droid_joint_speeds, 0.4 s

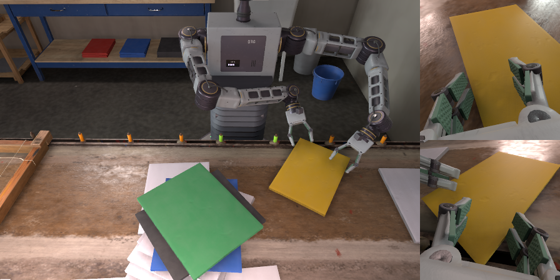R joints 75 -11 -102 96 19 -90 -56, 454 273 57, 80 20 -57, -1 -94 -35, 70. L joints 72 84 -89 96 -47 45 -50, 583 409 51, 41 -62 -67, -66 -71 25, 70. Torso joints 250. Camera 1432 -109 1000, -72 -3 -69, -3 100 -1

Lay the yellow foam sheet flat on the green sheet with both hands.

[-0.07, -0.09, -0.04, 0.13, -0.03, -0.25, 0.12, 0.38, -0.07, 0.20, 0.00, 0.28, -0.02, -0.06, -0.03, 0.38, 0.000]
